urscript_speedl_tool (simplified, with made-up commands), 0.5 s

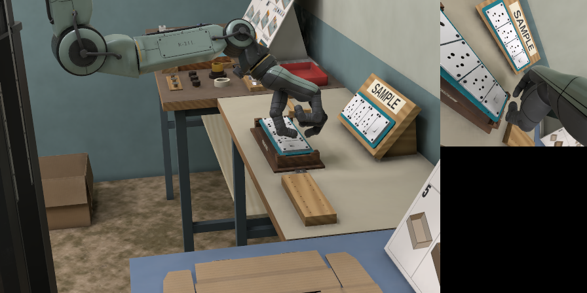R 155 553 1483, 6 90 -43, 99 0 14, 5, tips 22 39 129, 24 73 131, 8 53 90, -13 49 79. Base. Camera 619, -2 36 93, 100 4 0

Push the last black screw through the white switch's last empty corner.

speedl(in_tool([-0.143, -0.035, -0.068, 0.00, 0.00, 0.00]), a=5)
rq_move(244)
set_thumb([0.000, 0.000, 0.000])
set_index([0.000, 0.000, 0.000])
set_middle([0.000, 0.000, 0.000])
set_ring([0.000, 0.000, 0.000])
set_base([0.000, 0.000, 0.000])
